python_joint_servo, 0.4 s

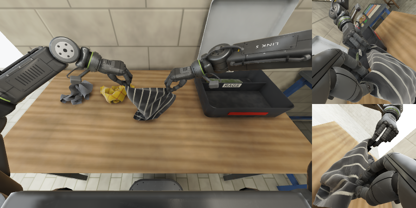R joints 126 41 -138 108 -3 30 95, 471 -63 208, 3 30 -95, 8 95 30, 0, tips 15 38 102, 19 47 105, 5 45 103, -9 36 47, -18 35 43. L joints 71 57 -59 111 112 -61 -41, 473 119 238, 14 -25 -96, -6 96 -26, 0, tips 15 -36 103, 21 -47 106, 5 -44 104, -9 -36 47, -18 -35 43. Torso joints 707. Base. Head 0 52. Camera 129 0 550, 61 0 -79, 0 -100 0
right.servo_j([2.207, 0.707, -2.411, 1.892, -0.047, 0.520, 1.662])
right.gripper.move(0.000)
right.move_thumb(0.015, 0.038, 0.102)
right.move_index(0.019, 0.047, 0.105)
right.move_middle(0.005, 0.045, 0.103)
right.move_ring(-0.009, 0.036, 0.047)
right.move_little(-0.018, 0.035, 0.043)
left.servo_j([1.244, 0.999, -1.038, 1.938, 1.948, -1.061, -0.709])
left.gripper.move(0.000)
left.move_thumb(0.015, -0.036, 0.103)
left.move_index(0.021, -0.047, 0.106)
left.move_middle(0.005, -0.044, 0.104)
left.move_ring(-0.009, -0.036, 0.047)
left.move_little(-0.018, -0.035, 0.043)
torso.move(0.707)
base.move(0.000, 0.000, 0.000)
head.move(0.000, 0.907)

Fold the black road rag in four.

right.servo_j([2.297, 0.821, -2.327, 1.923, -0.165, 0.619, 1.845])
right.move_thumb(0.015, 0.052, 0.095)
right.move_index(0.018, 0.038, 0.101)
right.move_middle(0.004, 0.039, 0.100)
right.move_little(-0.018, 0.034, 0.043)
left.servo_j([1.290, 1.007, -0.983, 1.925, 2.071, -1.113, -0.664])
left.move_thumb(0.015, -0.052, 0.096)
left.move_index(0.018, -0.036, 0.101)
left.move_middle(0.005, -0.039, 0.101)
